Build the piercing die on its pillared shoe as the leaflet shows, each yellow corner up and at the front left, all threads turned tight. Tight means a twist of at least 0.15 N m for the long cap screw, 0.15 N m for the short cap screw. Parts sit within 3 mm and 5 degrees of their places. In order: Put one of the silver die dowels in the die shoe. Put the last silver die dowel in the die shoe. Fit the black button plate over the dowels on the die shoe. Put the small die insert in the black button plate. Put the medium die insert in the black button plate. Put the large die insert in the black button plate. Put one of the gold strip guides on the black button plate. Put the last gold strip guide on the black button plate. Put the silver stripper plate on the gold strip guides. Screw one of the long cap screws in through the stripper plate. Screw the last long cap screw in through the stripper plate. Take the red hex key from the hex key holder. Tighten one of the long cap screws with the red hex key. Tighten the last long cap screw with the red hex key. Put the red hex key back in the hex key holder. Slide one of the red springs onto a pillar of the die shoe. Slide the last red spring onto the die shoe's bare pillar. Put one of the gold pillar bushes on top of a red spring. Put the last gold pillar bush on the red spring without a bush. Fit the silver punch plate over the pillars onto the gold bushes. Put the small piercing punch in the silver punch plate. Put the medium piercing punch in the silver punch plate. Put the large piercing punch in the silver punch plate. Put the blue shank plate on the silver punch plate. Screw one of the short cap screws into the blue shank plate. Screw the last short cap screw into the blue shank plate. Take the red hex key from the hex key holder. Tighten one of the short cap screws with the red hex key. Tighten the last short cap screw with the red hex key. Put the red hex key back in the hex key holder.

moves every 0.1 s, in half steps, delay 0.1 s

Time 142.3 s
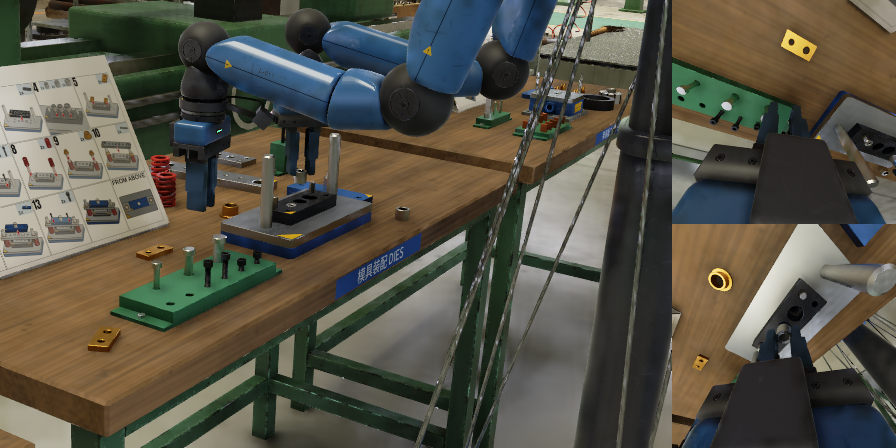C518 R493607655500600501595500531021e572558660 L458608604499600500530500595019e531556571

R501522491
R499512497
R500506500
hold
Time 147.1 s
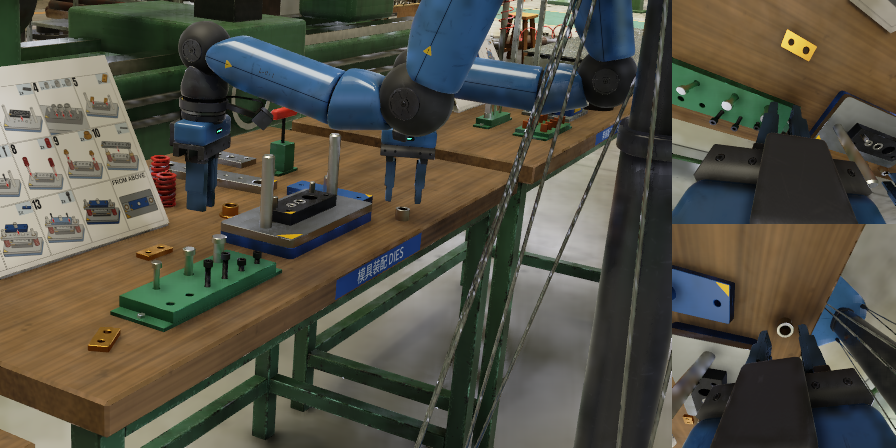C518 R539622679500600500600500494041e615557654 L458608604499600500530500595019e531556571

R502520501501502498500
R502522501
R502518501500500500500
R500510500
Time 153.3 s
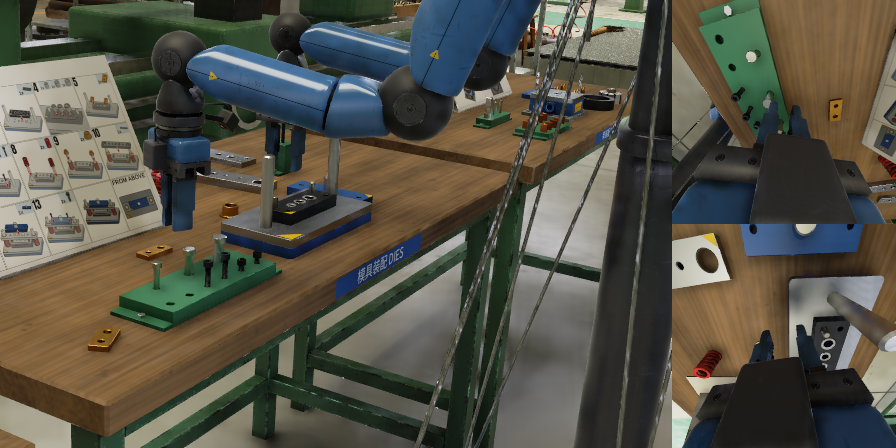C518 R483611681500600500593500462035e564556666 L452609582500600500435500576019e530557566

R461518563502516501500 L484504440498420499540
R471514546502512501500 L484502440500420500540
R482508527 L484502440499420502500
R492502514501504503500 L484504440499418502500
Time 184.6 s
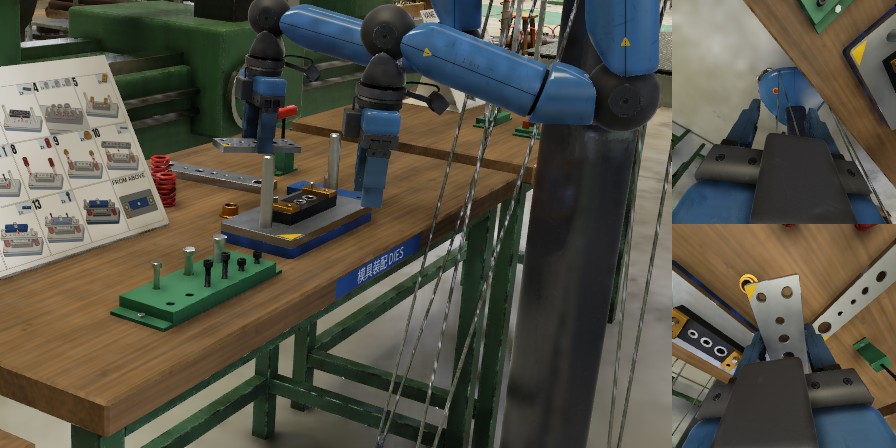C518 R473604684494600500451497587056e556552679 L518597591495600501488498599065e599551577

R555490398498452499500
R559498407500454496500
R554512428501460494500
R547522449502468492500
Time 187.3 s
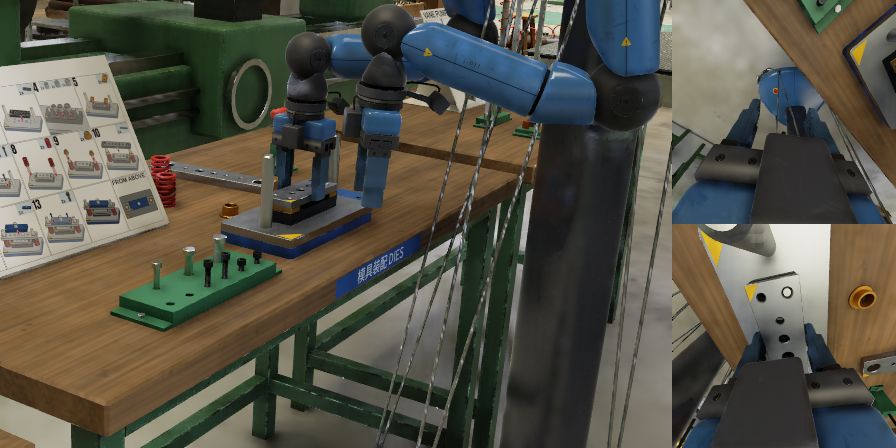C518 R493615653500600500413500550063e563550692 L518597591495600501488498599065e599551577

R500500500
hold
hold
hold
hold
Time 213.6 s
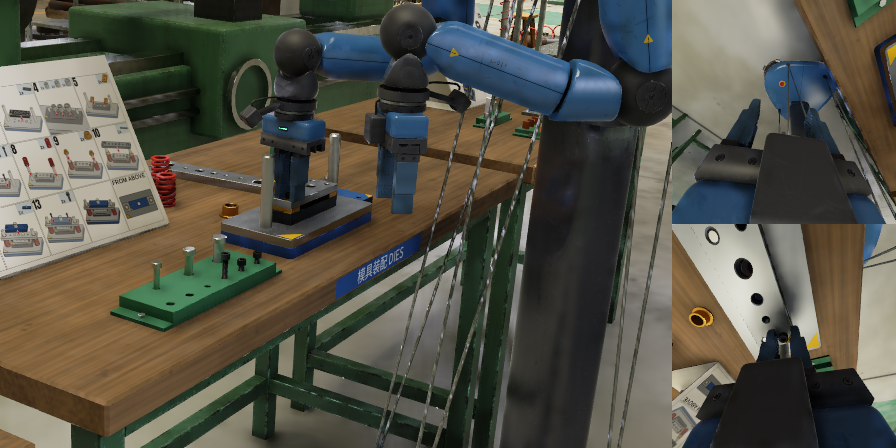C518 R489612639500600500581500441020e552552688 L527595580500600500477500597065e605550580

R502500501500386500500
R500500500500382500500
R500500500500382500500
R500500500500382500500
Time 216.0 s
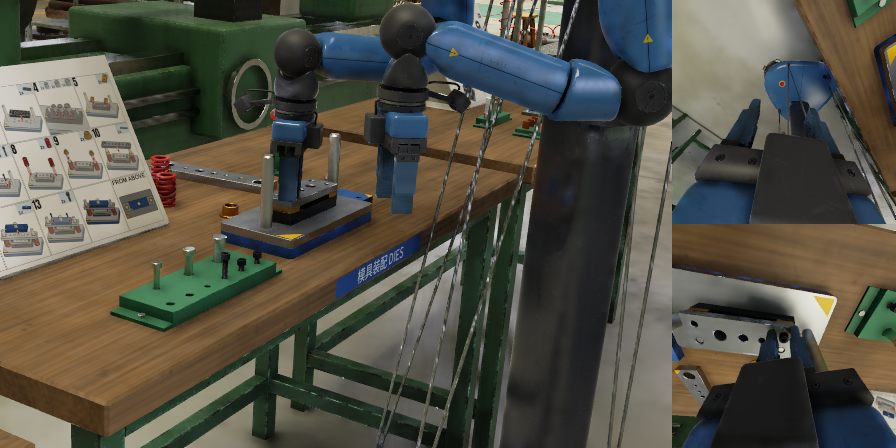C518 R489612639500600500494500400020e552552688 L527595580500600500477500597065e605550580

R502500501500432500500
R500500500500476500500
hold
hold
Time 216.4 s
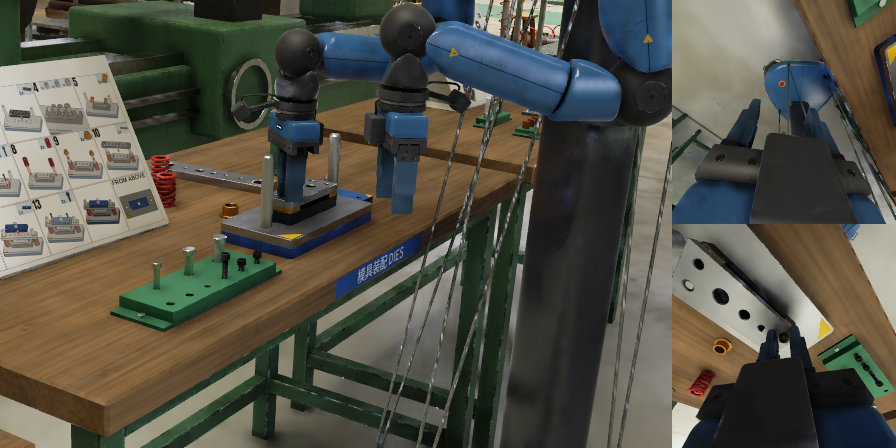C518 R489612639499600500545501410020e552552688 L527595580500600500477500597065e605550580

R500500500500500500480
hold
hold
hold
hold
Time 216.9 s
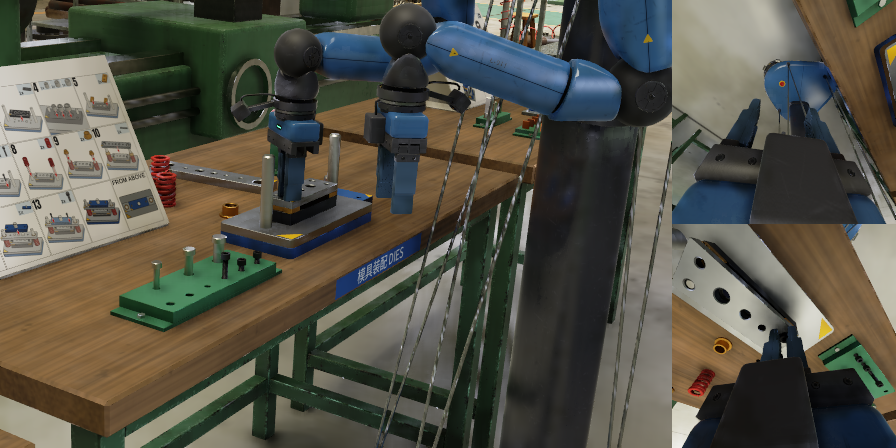C518 R489612639499600500545501411012e552552688 L527595580500600500477500597065e605550580

hold
R500500500500508500500
R500500500500550500500
R500500500500594500500
R500500500500614500500
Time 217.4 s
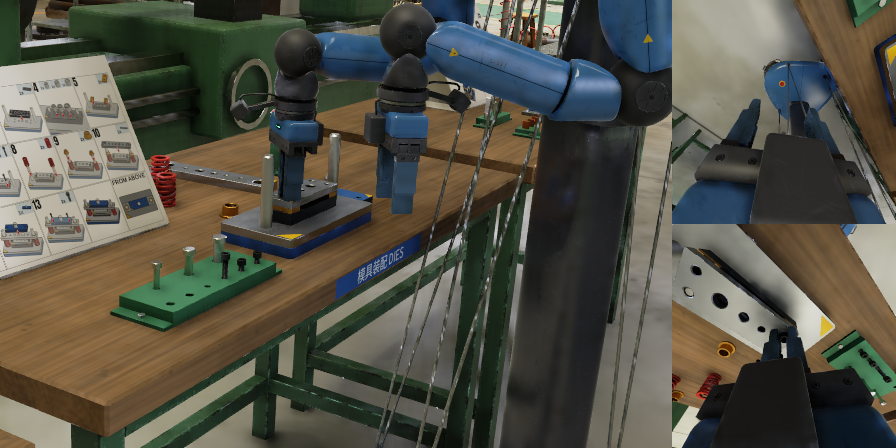C518 R489612639500600500530501405012e552552688 L527595580500600500477500597065e605550580

R500500500499618502500
R500500500499618502500
R500500500500618500500
R500500500500618500500
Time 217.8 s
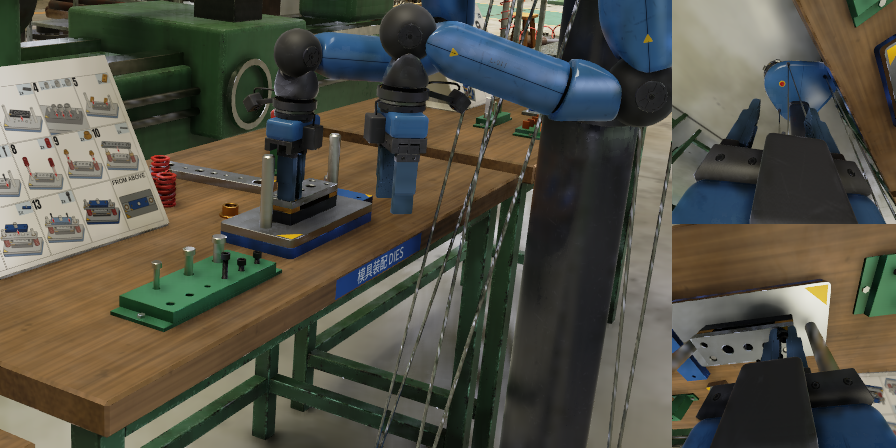C518 R489612639500600500445500416012e552552688 L527595580500600500477500597065e605550580

R500500500500618500500
R500500500500618500500
R500500500500616500500
R500500500500618500500
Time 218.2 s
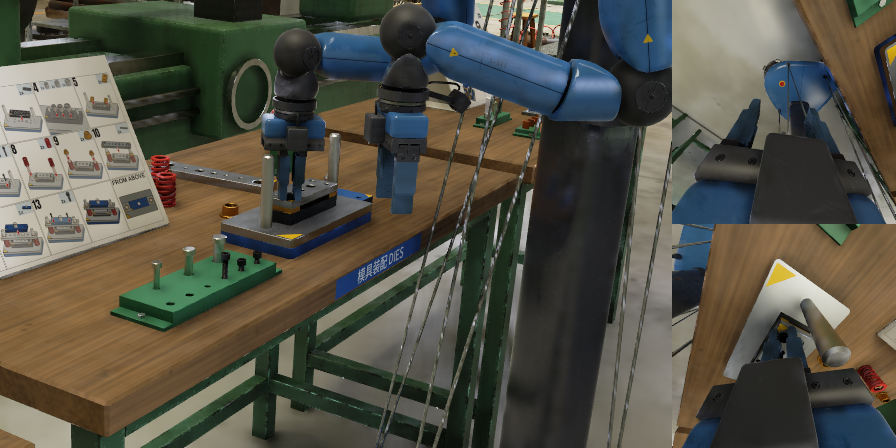C518 R489612639500600500400500491012e552552688 L527595580500600500477500597065e605550580

R500500500500618500500
R501500498500618500500
R501500498500618500500
R501500498500616500500
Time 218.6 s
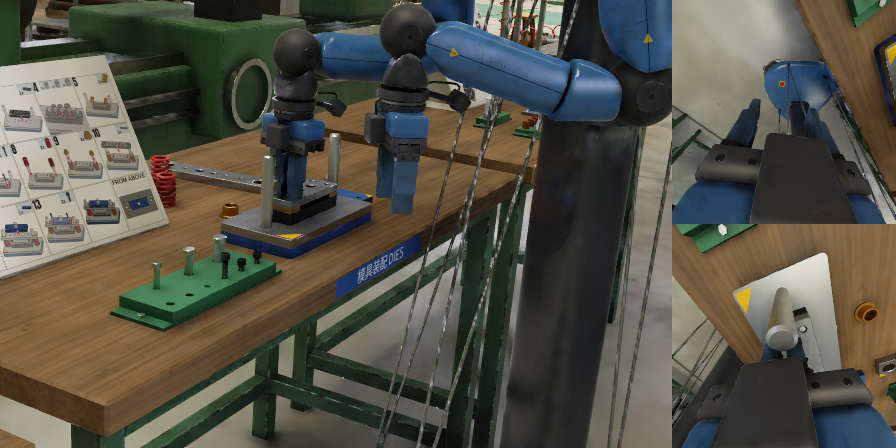C518 R489612639500600500431500572012e552552688 L527595580500600500477500597065e605550580

R500500500500616500500
R500500500500618500500
R501500498500618500500
R501502498500618500500
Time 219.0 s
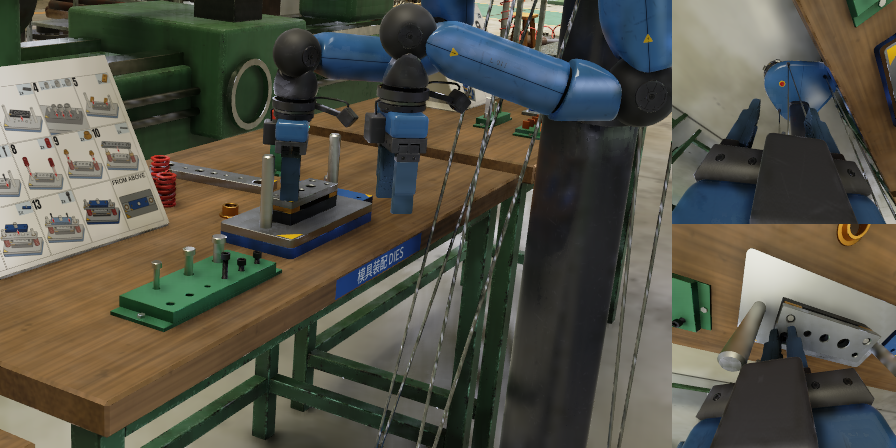C518 R489612639500600500501500600012e552552688 L527595580500600500477500597065e605550580

R501502498500618500500
R501502498500618500500
R500502500500618500500 L501500498
R500502500500618500500
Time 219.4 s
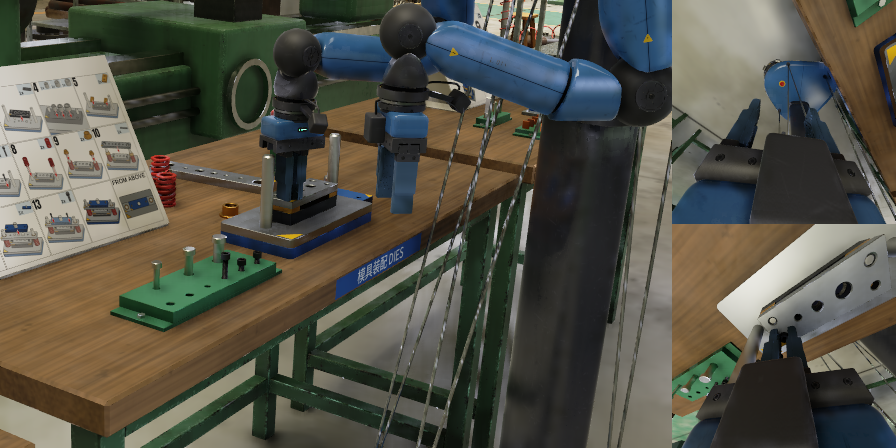C518 R489612639500600500586500552012e552552688 L527595580500600500477500597065e605550580

R500502500500618500500
R501502498500618500500
R501502498500608500500
R501502498500566500500
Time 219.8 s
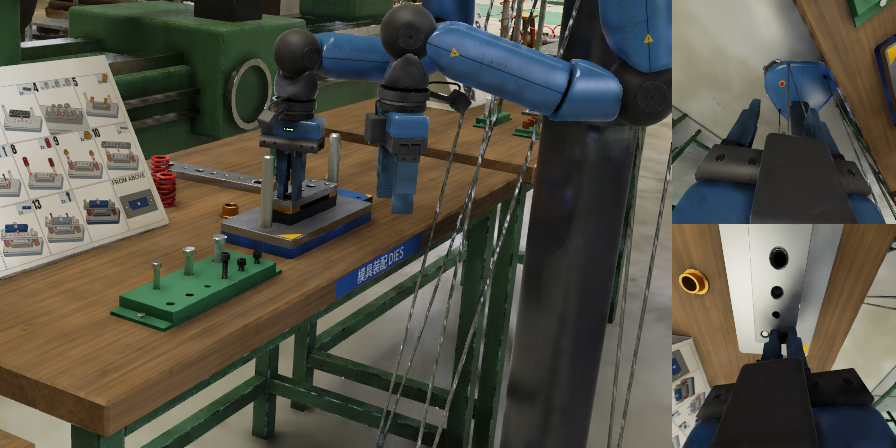C518 R489612639500600500594500465012e552552688 L527595580500600500477500597065e606550580

R500502500500524500500
hold
hold
R501502498500500500510
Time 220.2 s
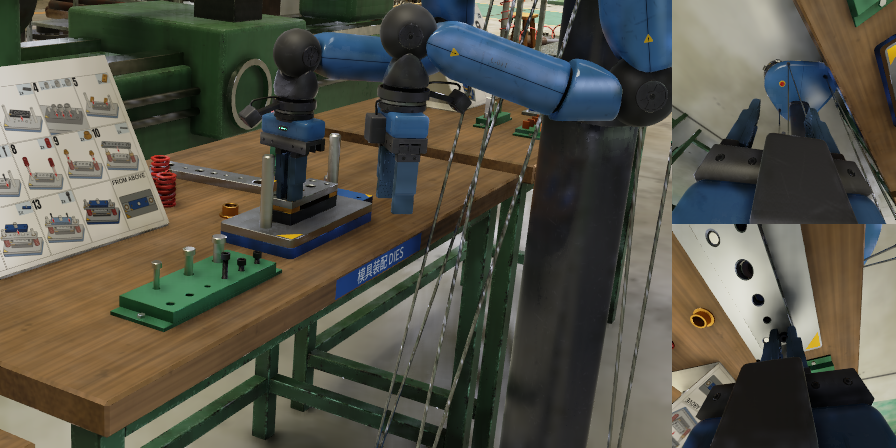C518 R489612639500600500579500439012e552552688 L527595580500600500477500597065e606550580

hold
hold
hold
hold
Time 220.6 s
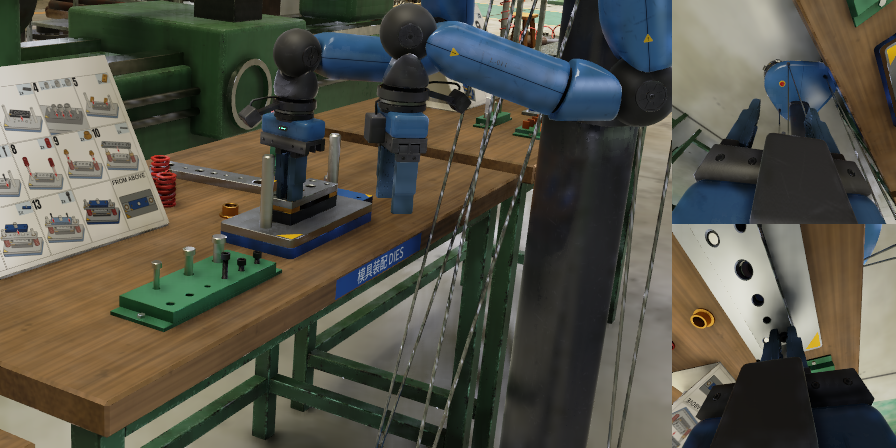C518 R489612639500600500579500439014e552552688 L527595580500600500477500597065e606550580

hold
hold
hold
R500490500
R502474501500498500500
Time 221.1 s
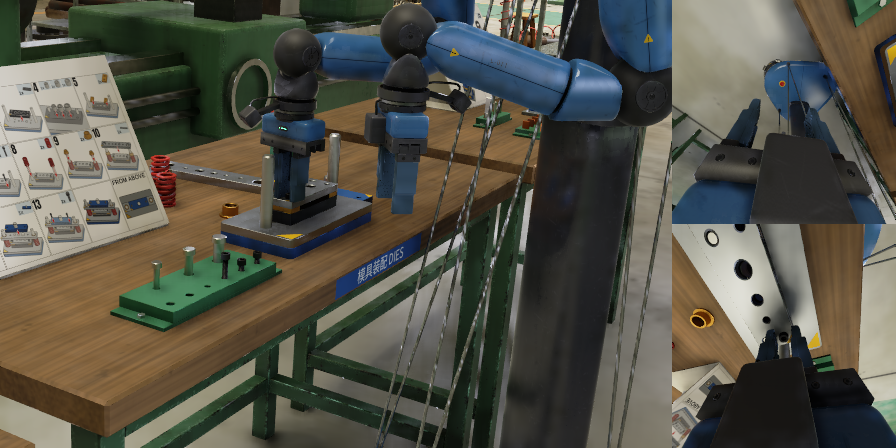C518 R489612639500600500579500439022e552552688 L527595580500600500477500597065e606550580

R506454497499492502500
R512440491500480500500
R517446482500458500500
R520462474500436500500
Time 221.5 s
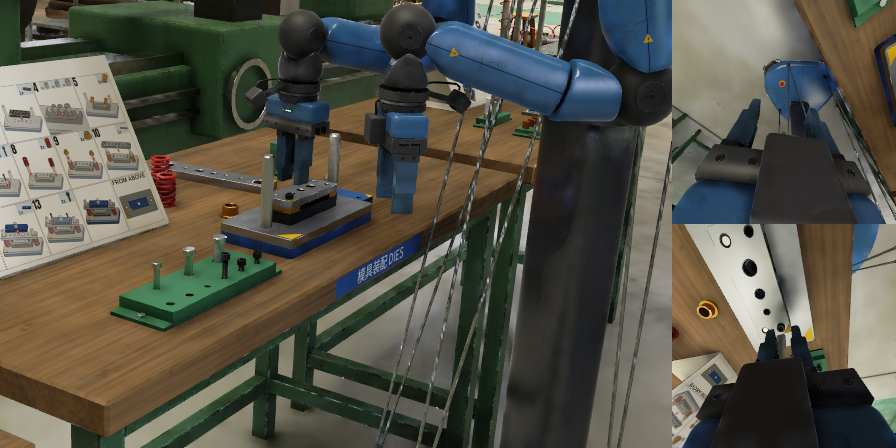C518 R491603638500600500583500445022e552552689 L527595580500600500477500597065e606550580

R516478465498422499500
R508488458498416499500
R500494456498416499500
R491498455498416499503
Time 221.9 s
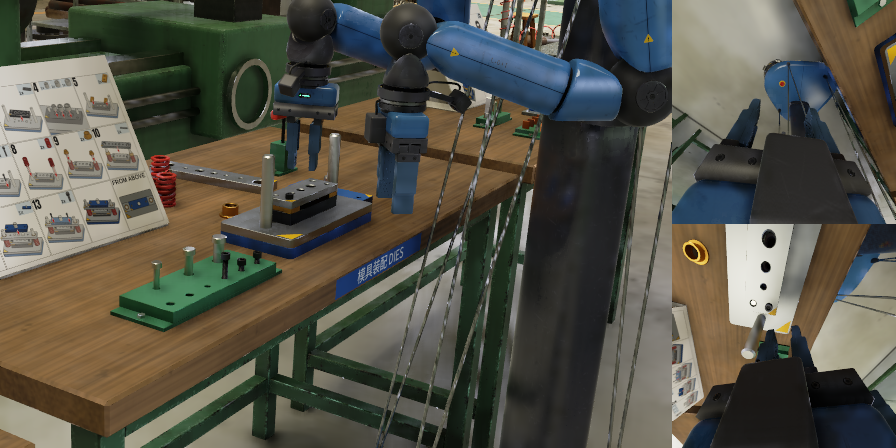C518 R494597631500600499600500497022e549552688 L527595580500600500477500597065e606550580

R485500454498416499500
R481500454498416499500
R478500455497416501500
R478500455497416501500
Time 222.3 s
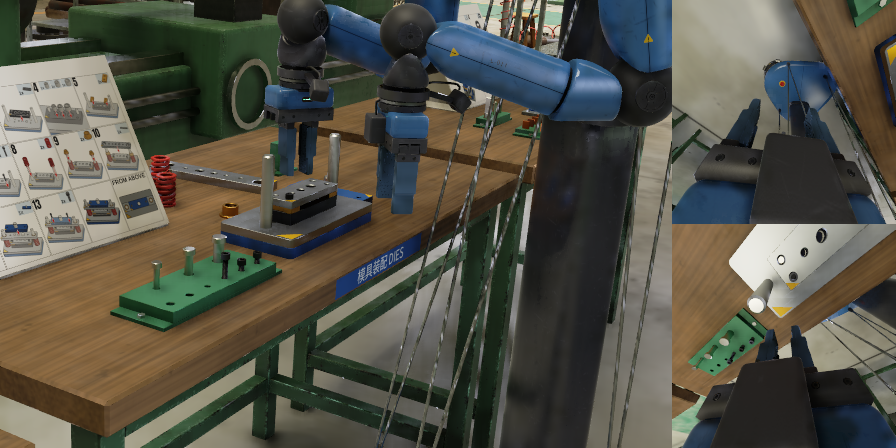C518 R491597621501600498581500558022e542553681 L527595580500600500477500597065e606550580

R476502454499414502500
R475504453499414502500
R476504451499416502500
R477502452499416502500
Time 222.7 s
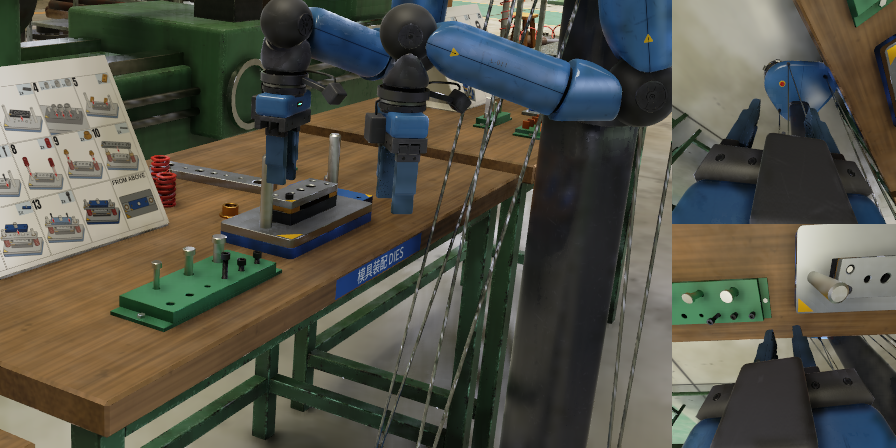C518 R486598610502600498529501596025e535552672 L527595580500600500477500597065e606550580

R476502454499416502500
R476504454499416502500
R476506451499416502500
R477506449499416502500
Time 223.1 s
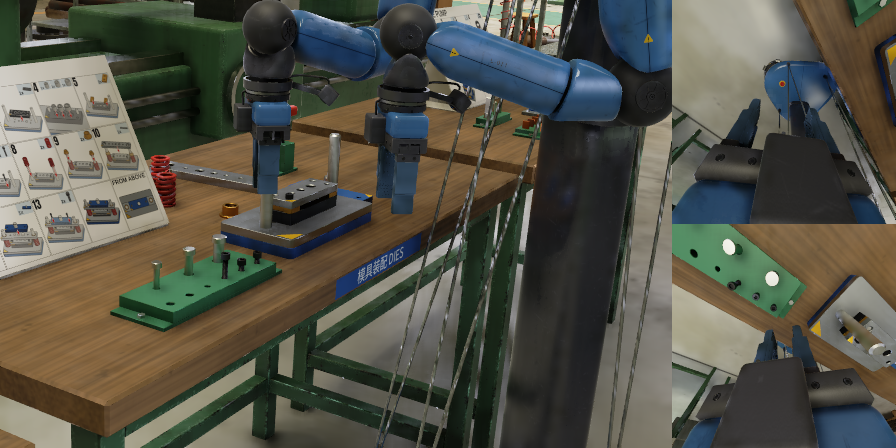C518 R481599600502600499466502594025e528550663 L527595580500600500477500597065e606550580

R476506451499416502500
R477506452499414502500
R477510452501414503500
R477516452501416503500
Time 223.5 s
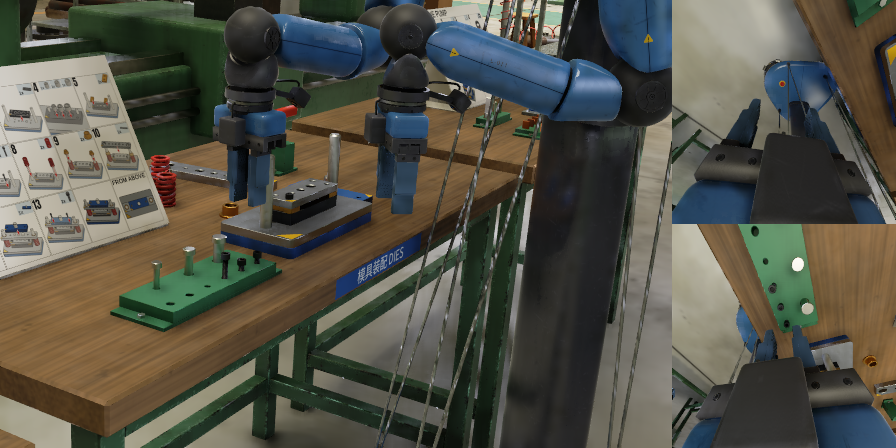C518 R475601588501600500416501554025e522547653 L527595580500600500477500597065e606550580

R480528458499426502500
R484536468499440502500
R489540480500462500500
R494536487500484500500
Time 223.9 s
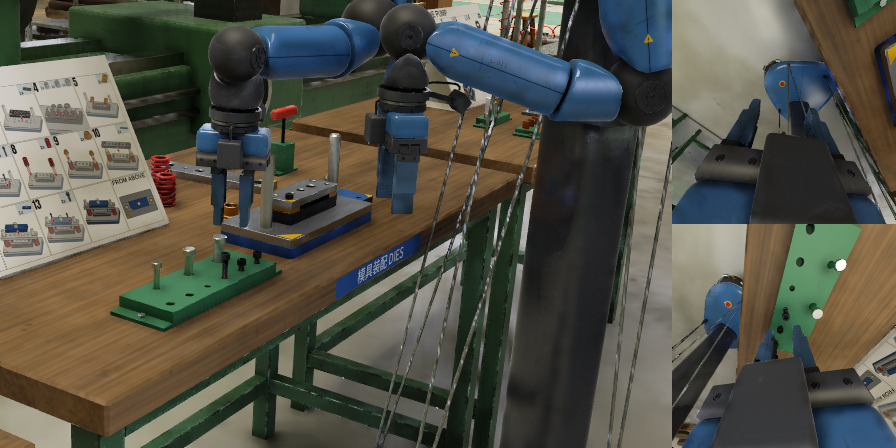C518 R471607579500600500400500501025e517542644 L527595580500600500477500597065e606550580

R499526495
R500514500499498502500
hold
hold
